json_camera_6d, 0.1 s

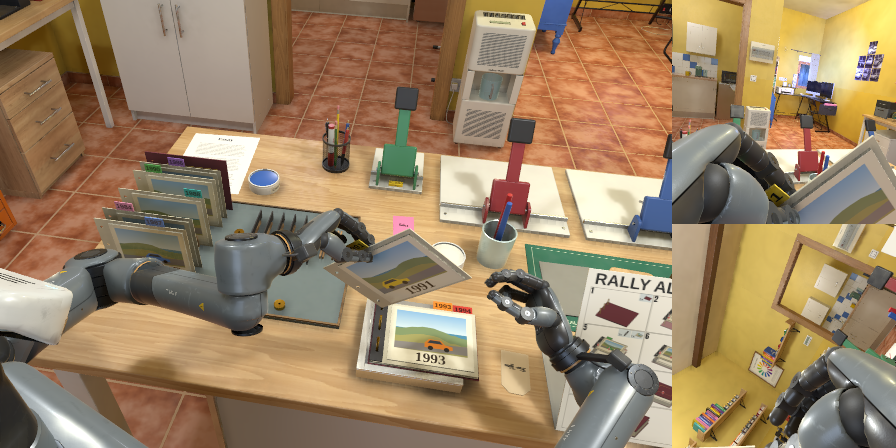R 261 104 827, -94 -34 -6, 23 -75 62, 13, tips 17 32 123, 25 62 125, 6 61 125, -13 40 67. L 48 46 825, 76 45 47, -15 82 -55, 0, tips 16 -41 123, 24 -56 125, 6 -56 124, -13 -42 57. Base. Camera 870, 3 -76 -65
{"right": {"position": [0.261, 0.104, 0.827], "rotation": [0.258, -0.565, -0.783, 0.234, -0.750, 0.618], "gripper": 0.013, "thumb": [0.017, 0.032, 0.123], "index": [0.025, 0.062, 0.125], "middle": [0.006, 0.061, 0.125], "ring": [-0.013, 0.040, 0.067]}, "left": {"position": [0.048, 0.046, 0.825], "rotation": [0.629, -0.348, -0.695, -0.148, 0.824, -0.547], "gripper": 0.000, "thumb": [0.016, -0.041, 0.123], "index": [0.024, -0.056, 0.125], "middle": [0.006, -0.056, 0.124], "ring": [-0.013, -0.042, 0.057]}, "base": [0.000, 0.000, 0.000]}

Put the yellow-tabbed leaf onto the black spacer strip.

{"right": {"position": [0.260, 0.104, 0.827], "rotation": [0.258, -0.566, -0.783, 0.234, -0.750, 0.619], "gripper": 0.014, "thumb": [0.017, 0.032, 0.123], "index": [0.025, 0.062, 0.125], "middle": [0.006, 0.062, 0.125], "ring": [-0.013, 0.040, 0.067]}, "left": {"position": [0.061, 0.050, 0.821], "rotation": [0.626, -0.356, -0.693, -0.148, 0.819, -0.554], "gripper": 0.000, "thumb": [0.022, -0.070, 0.107], "index": [0.023, -0.038, 0.117], "middle": [0.006, -0.042, 0.116], "ring": [-0.013, -0.041, 0.057]}, "base": [0.000, 0.000, 0.000]}
